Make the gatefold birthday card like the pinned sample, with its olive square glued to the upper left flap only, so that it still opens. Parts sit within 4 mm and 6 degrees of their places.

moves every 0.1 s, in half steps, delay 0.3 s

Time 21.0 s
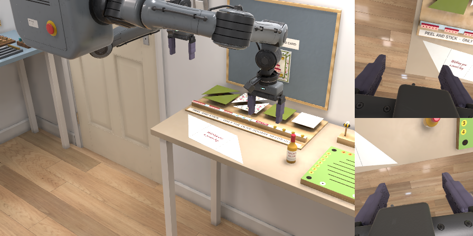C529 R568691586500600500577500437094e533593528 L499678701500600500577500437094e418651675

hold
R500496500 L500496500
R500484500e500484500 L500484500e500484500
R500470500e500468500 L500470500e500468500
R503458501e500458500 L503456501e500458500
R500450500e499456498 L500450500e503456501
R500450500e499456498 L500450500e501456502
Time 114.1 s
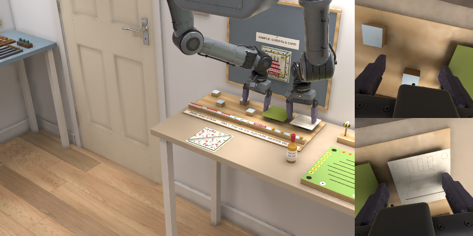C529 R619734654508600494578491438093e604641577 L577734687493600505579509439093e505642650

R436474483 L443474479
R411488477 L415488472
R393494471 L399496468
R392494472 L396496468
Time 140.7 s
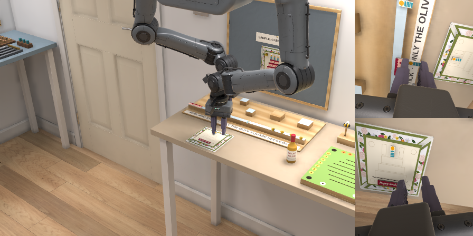C529 R537729628500600500598500480028e585642559 L540729662500600500438500421019e462639676

R586488511500446500500e528492492 L466508471500502500500
R597492516499444498500 L470510469
R599496517499444498500 L472512466
R597498520500444500500 L475512464
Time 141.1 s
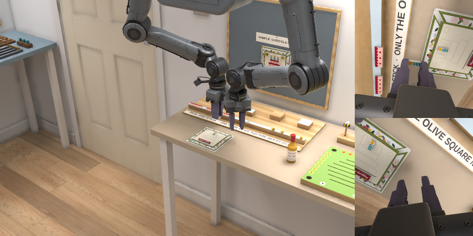C529 R555725629500600500597500524028e593639555 L531730656500600500438500422019e456637677

R597500520498444501500 L480510468
R593500523498446501500 L484508474
R570500518500460500500 L491506485
R547500511500474500500
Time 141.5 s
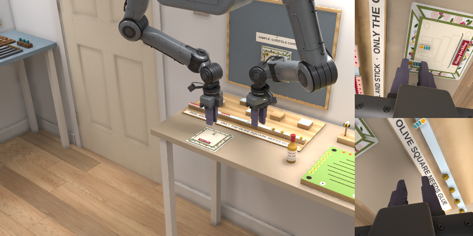C529 R577725633500600500578500563028e601638558 L526732649500600500437500422019e453636678

R521502504500486500500
R507500503
hold
hold
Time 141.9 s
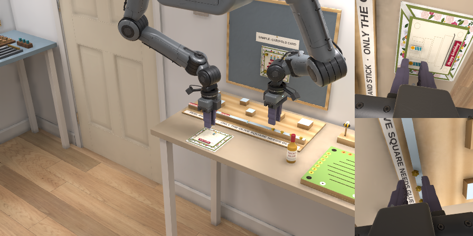C529 R588725636500600500562500579028e607636562 L525733647500600500437500422019e453635678

R498510501 L500512500
R497520499 L500524500500502500500e518502506
R502528499 L500528500e520504506
R503530501 L501526502
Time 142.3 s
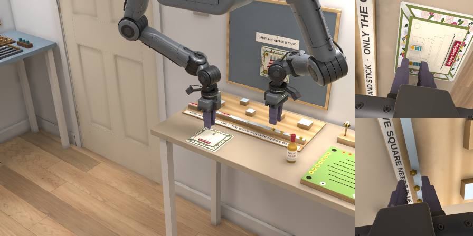C529 R588726636500600500562500579028e607636562 L525734647500600500437500422019e453636678

R500526500 L500522500
R499518498 L499516498
R500514500 L500508500
R500512500500500500484 L500504500501500502510
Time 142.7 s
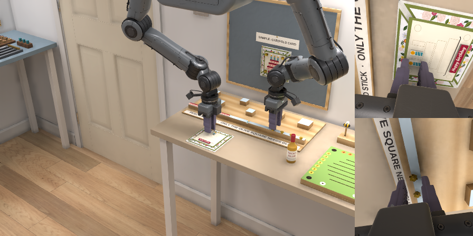C529 R588732636500600500562500579028e608636563 L525740647500600500437500423019e457636679

L500504500501500502505
R500502500
hold
L499502498
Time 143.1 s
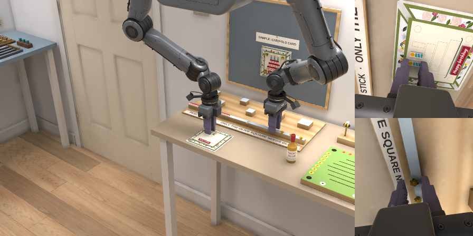C529 R588734636500600500562500579021e608636564 L525740647500600500437500423025e457637679

hold
R500498500500500500497 L498500501
R499486498 L500488500
R492472498 L503472505500500500508
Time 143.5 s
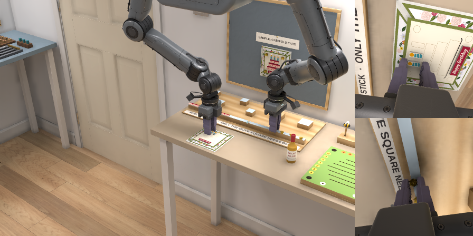C529 R588734636500600500562500579014e608636564 L525741647500600500437500423025e457637678

R462474491 L516462518
R430482484 L531458535
R406492480500502500500 L544460546
R395498478 L555462548500498500500
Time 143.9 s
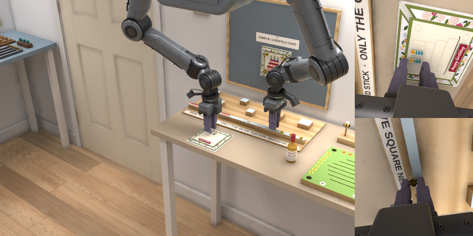C529 R585730635500600500562500579014e607636562 L527736649500600500437500423024e456636679

R389502476 L566466539
R390506474 L574474525
R391508475500502500500 L580484505
R392512477 L582492488500498500500
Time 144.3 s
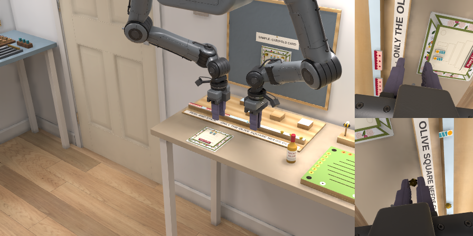C529 R562729630500600500562500578014e601638560 L538727658500600500437500422033e461638675

R394514476 L581496476
R402514478 L578498474
R429510483 L562500479
R456506489 L543500486
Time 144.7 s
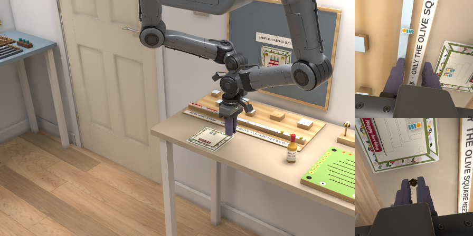C529 R538731625500600500563500578014e595641565 L556725657500600500438500422033e476642670

R479504496 L521500492
hold
hold
hold
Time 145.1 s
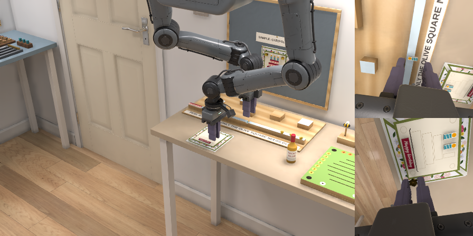C529 R527733622500600500563500578014e590642569 L566725653500600500438500422033e486642668

R501510502 L500510500
R501522502 L500522500
R501526502 L500528500
R501526502 L500530500
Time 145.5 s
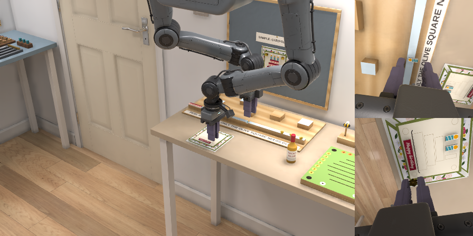C529 R527734622500600500563500578014e590642570 L566726653500600500438500422033e486642668

R498522501 L502524499500498500500
R500516500 L500518500
R500508500 L500516500
R502504499 L500512500
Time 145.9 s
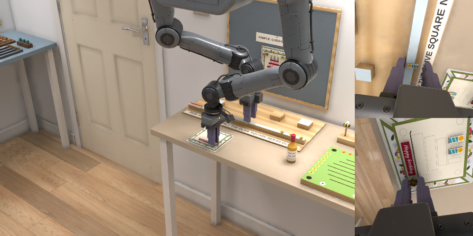C529 R527740623500600500563500578014e588643572 L566732653500600500438500421033e488641670

L500506500
L501502502
hold
R502504499500502500505 L500500500500500500484
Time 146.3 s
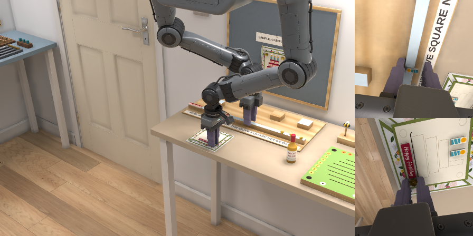C529 R527740623500600500563500578014e588643572 L566734653500600500439500421033e489641670

hold
hold
hold
hold
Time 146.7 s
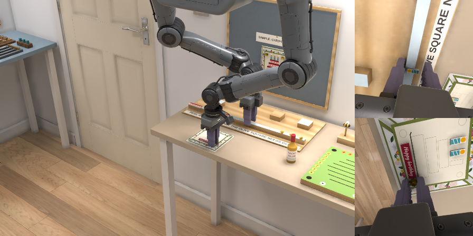C529 R527740623500600501564500577014e588643572 L566734653500600500439500421033e490641670

hold
R500498500 L500498500500500500497
R500486500 L498486501500500500497
R506472499498500501508 L494474501500500500497
R530466496e530492480 L478474502500500500497
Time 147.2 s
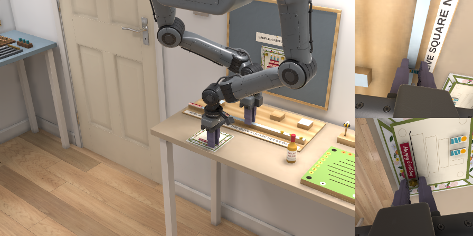C529 R527741623500600500564500577019e588643572 L566734653500600500439500421020e490641670

R558464491499498498500e544488468 L460480503500502500497
R583466489 L445490506500502500497
R594468485 L440498502500500500497
R603472488 L439504493500500500497
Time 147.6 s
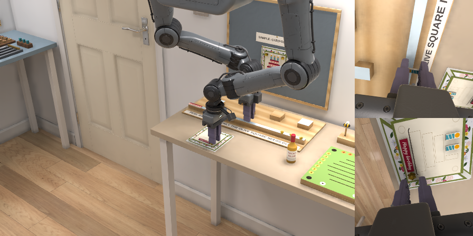C529 R532735622500600500564500577019e594641567 L563730653500600500438500421020e483641670

R604476497 L442506482500502500497
R603480507500498500500 L445510471501502502497
R604486516 L451512462500500500497
R606492527e521490499 L458512458500500500497
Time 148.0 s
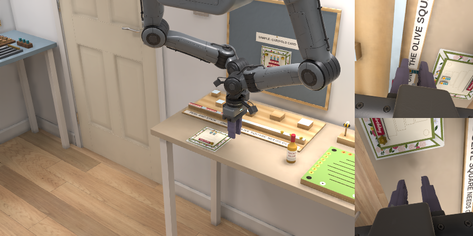C529 R553728620500600500563500578027e603636555 L550729653500600500438500422020e470641673

R599496535e521494515 L459512460500502500497
R597498539 L465512465500502500497
R587500538500498500500 L473508472500500500497
R563500527 L486504485500500500497
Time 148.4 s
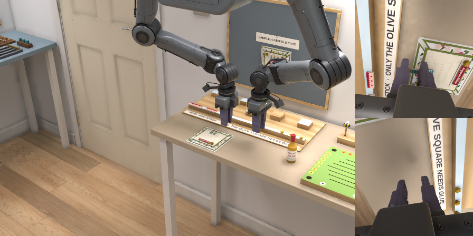C529 R575725624500600500562500578027e608634554 L539731644500600500437500422020e464639674

R539500518 L495502496500500500497
R517500508 L500500500
hold
hold
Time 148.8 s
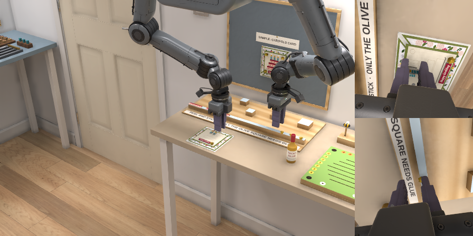C529 R592725631500600500562500579027e611633558 L534733639500600500437500422020e463639675

hold
R500512500 L500512500
R500522500 L500524500
R500528500 L502528499
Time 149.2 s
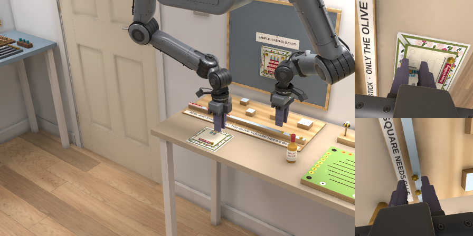C529 R593725632500600500562500579027e611633559 L534733639500600500437500422020e463639675

R500530500 L500526500
R500524500 L500522500
R500518500 L500516500500500500497
R500516500 L500508500500500500497
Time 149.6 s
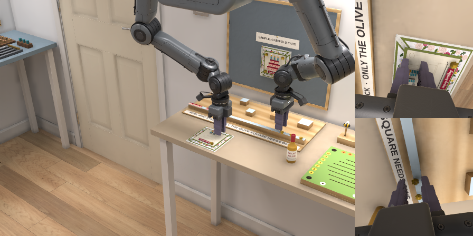C529 R593730632500600500562500579027e611633560 L535739639500600500437500422020e466639675

R500512500500500500484 L500504500500500500510
R500506500 L500504500500500500505
hold
hold
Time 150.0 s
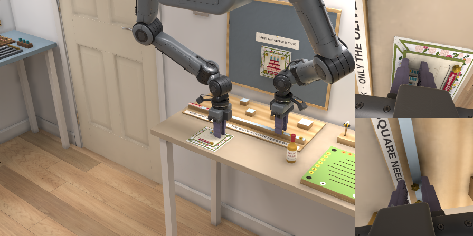C529 R593734632500600500562500579027e611634561 L534740639500600501437500423020e467639675

hold
hold
R499498498 L501500502
R499486498 L501486502
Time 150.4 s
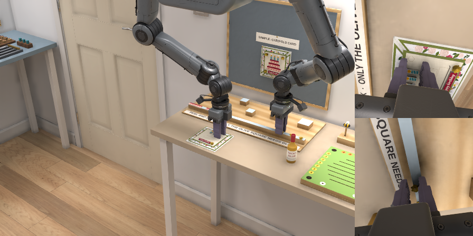C529 R593734632500600500562500579014e611634561 L534741639500600500437500423025e467640675

R493474497 L501470506500496500529
R470474486 L502464515500480500500
R443482472 L503466524500462500500
R419492460 L504470530500450500500
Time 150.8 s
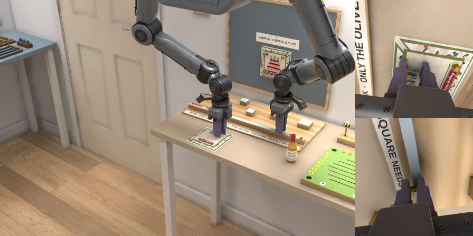C529 R593731631500600500562500579014e611634560 L535737640500600500438500422025e465639675

R409498455500502500500 L508474535500446500500e474502476
R405500452 L510476539500444500500
R404498454 L510476539500444500500
R401500460 L509480537500444500500
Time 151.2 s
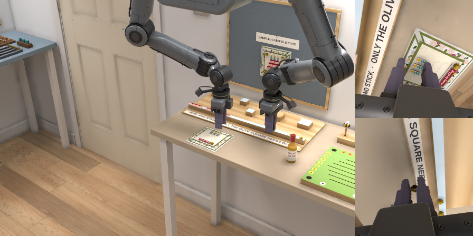C529 R579729625500600500562500579014e609634555 L536731645500600500463500407038e460639671

R397502469 L508486540500444500500
R395504489 L510488539502444499500
R396506507 L509490537502444499500
R398506529500502500500 L509494537500444500500
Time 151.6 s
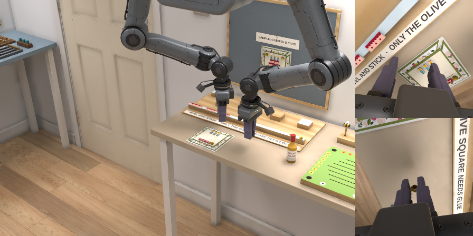C529 R555729615500600500563500578014e604635552 L538726655500600499511499401054e455640661

R406508546 L508498535500444500500
R411510557 L509498537500444500500
R414510562 L509498537501446502500
R418508562 L507500531501456502500
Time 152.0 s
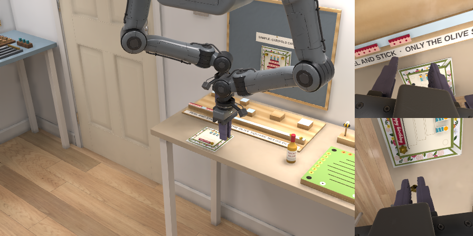C529 R533730620500600500563500578014e593641563 L540725663500600499552499414054e455641654

R427508557 L504500521502468499500
R445506541 L502500511502484499500
R465504524 L502500503500496500500
R486502511
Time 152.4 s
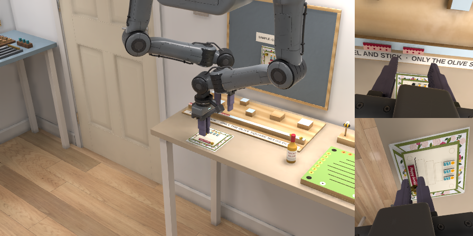C529 R515733633500600500563500577014e577644578 L541725670500600500578500437054e458641650

hold
hold
hold
hold
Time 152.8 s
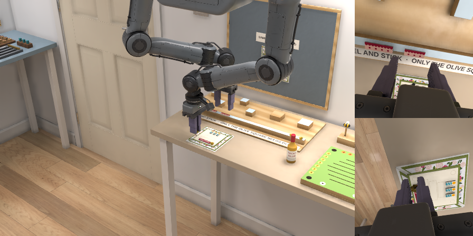C529 R510733637500600500563500578014e572643582 L541725670500600500579500438054e458641650

hold
R500512500 L500510500
R500522500 L500522500
R500526500 L500528500
R500526500 L500530500
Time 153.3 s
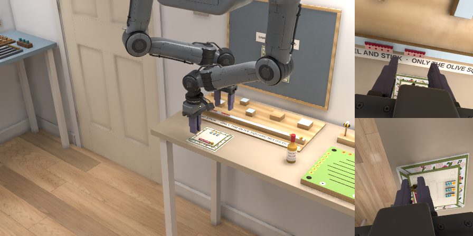C529 R510733637500600500563500578014e572643582 L541725670500600500579500438054e458642650

R500522500 L500526500
R500516500 L500520500
L502514499
R502504499500500500510 L502512499502500499485
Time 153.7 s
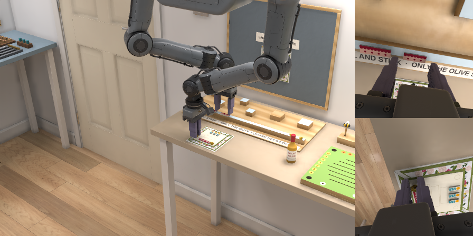C529 R510739636500600500563500578014e570643584 L541731670500600500579500438054e460642652

R502504499501500502505
L498502501
hold
hold
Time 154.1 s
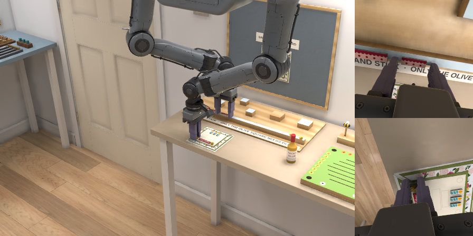C529 R510740636500600500563500578014e570643584 L541734670500600500579500438054e461642653

hold
R500498500 L500498500500500500496
R502486499 L498488501
R507470496500500500508 L496476500
R529464478 L479474501
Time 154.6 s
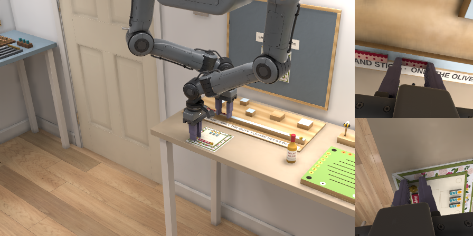C529 R510741636500600500563500578019e571643584 L541734670500600500579500438041e461642653

R553466460 L462480502
R573470443 L448488504
R585470436 L442496501
R594474440 L444502490498502501500
